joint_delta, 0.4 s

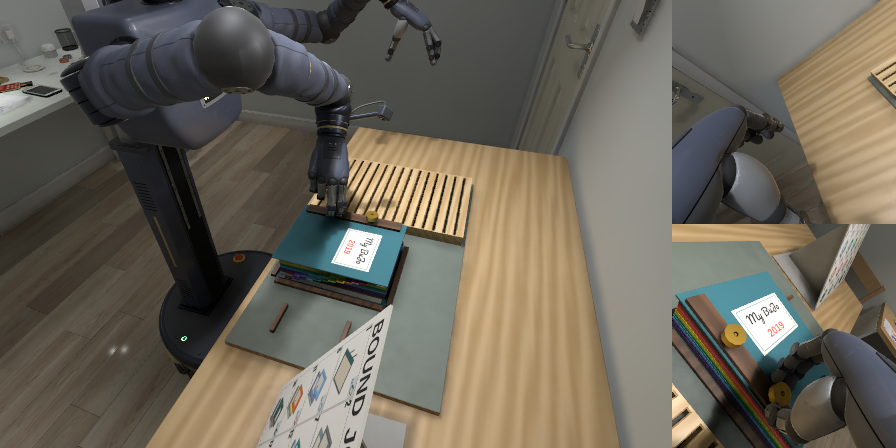R joints 110 16 -121 111 92 -99 159, 445 -140 97, -7 -7 -99, 29 -96 5, 22, tips 15 28 124, 24 65 125, 6 65 125, -10 43 56, -22 42 51. L joints 59 62 -30 116 64 -97 37, 514 326 249, 0 0 -100, -100 0 0, 96, tips 15 12 123, 21 -106 124, 4 -106 125, -12 -107 122, -28 -104 102. Torso joints 635. Base. Camera 634 -723 578, -23 72 -65, 96 29 -2

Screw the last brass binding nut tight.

R555606442699194669188504t500498500i500501501m500502500r500498503l500498504 L498500499501498502501500 T502 B500500500
